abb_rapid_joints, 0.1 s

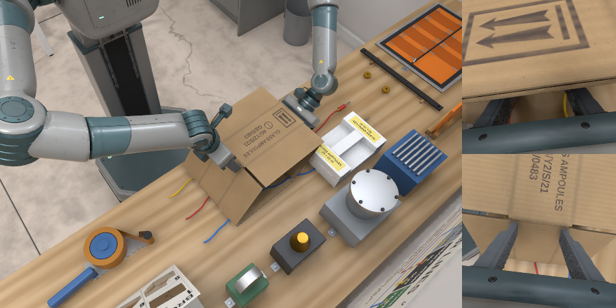R joints 95 21 -116 100 -81 44 -20, 582 21 148, -2 37 -93, 100 4 0, 70. L joints 60 53 -93 85 -49 43 -89, 574 218 17, 2 -75 -66, -100 -4 0, 70. Torso joints 790. Base. Camera 981 -293 1053, -39 32 -87, 61 79 2
T_ROB_R: MoveAbsJ [95.4,21.3,-116.1,99.7,-81.0,44.3,-20.0], vmax, fine, tool0;
T_ROB_R: g_MoveTo 70.1;
T_ROB_L: MoveAbsJ [59.6,53.1,-93.4,85.5,-49.0,42.7,-89.2], vmax, fine, tool0;
T_ROB_L: g_MoveTo 69.8;
Set_torso [790.5];
Set_base [0.0,0.0,0.0];

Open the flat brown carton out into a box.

T_ROB_R: MoveAbsJ [93.7,20.3,-115.8,98.7,-81.9,42.7,-19.7], vmax, fine, tool0;
T_ROB_R: g_MoveTo 59.1;
T_ROB_L: MoveAbsJ [54.7,53.5,-88.1,82.1,-42.1,45.9,-97.2], vmax, fine, tool0;
T_ROB_L: g_MoveTo 59.8;
Set_base [0.1,-0.1,0.0];
